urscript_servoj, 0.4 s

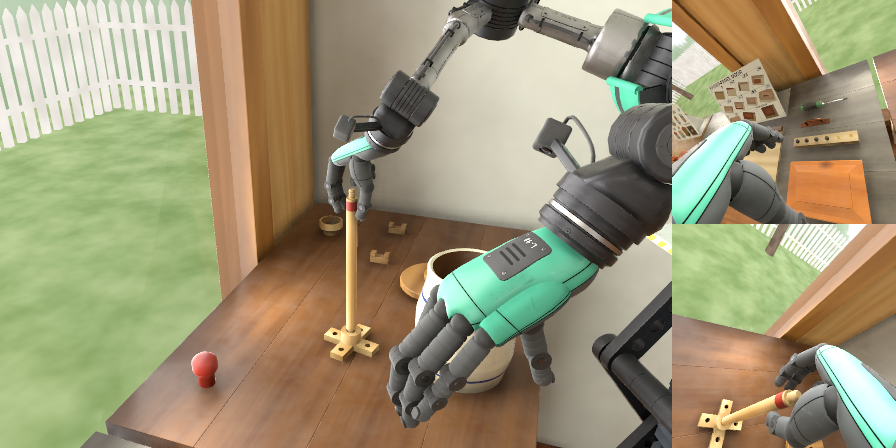R joints 117 37 -124 97 75 -88 118, 532 -234 269, -1 -1 -100, 49 -87 1, 30, tips 15 24 124, 24 69 125, 6 70 125, -10 40 61, -22 39 56. L joints 48 41 -18 105 42 -98 24, 539 280 340, 0 0 -100, -100 0 0, 96, tips 15 12 123, 21 -106 124, 4 -106 125, -13 -107 122, -28 -104 102. Torso joints 347. Base. Camera 710 626 652, -16 -89 -42, -98 18 -1
servoj([2.0498, 0.6375, -2.1579, 1.6965, 1.3071, -1.5331, 2.0682]) # right
rq_move(174) # right
set_thumb([0.015, 0.024, 0.124]) # right
set_index([0.024, 0.069, 0.125]) # right
set_middle([0.006, 0.070, 0.125]) # right
set_ring([-0.010, 0.040, 0.061]) # right
set_little([-0.022, 0.039, 0.056]) # right
servoj([0.8295, 0.7234, -0.3154, 1.8317, 0.7407, -1.7017, 0.4118]) # left
rq_move(0) # left
set_thumb([0.015, 0.012, 0.123]) # left
set_index([0.021, -0.106, 0.124]) # left
set_middle([0.004, -0.106, 0.125]) # left
set_ring([-0.013, -0.107, 0.122]) # left
set_little([-0.028, -0.104, 0.102]) # left
set_torso([0.347])
set_base([0.000, 0.000, 0.0000])

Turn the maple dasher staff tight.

servoj([2.0751, 0.9794, -2.1445, 1.9087, 1.1448, -1.0228, 1.2079]) # right
set_thumb([0.016, 0.024, 0.124]) # right
set_ring([-0.010, 0.040, 0.064]) # right
set_little([-0.021, 0.039, 0.060]) # right
set_base([0.000, 0.000, 0.0004])
